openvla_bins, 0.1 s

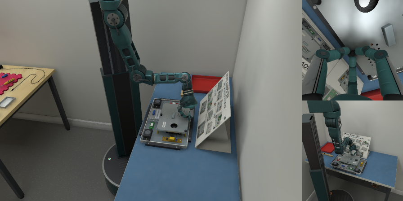R 220 95 1441, 4 79 62, -31 -58 76, 16, tips 0 -17 151, 13 8 150, -14 8 151. Base. Camera 1043, -5 -79 -62

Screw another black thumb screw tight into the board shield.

128 128 128 127 97 103 36 128 128 128 129 129 128 127 128 128 128 128 128
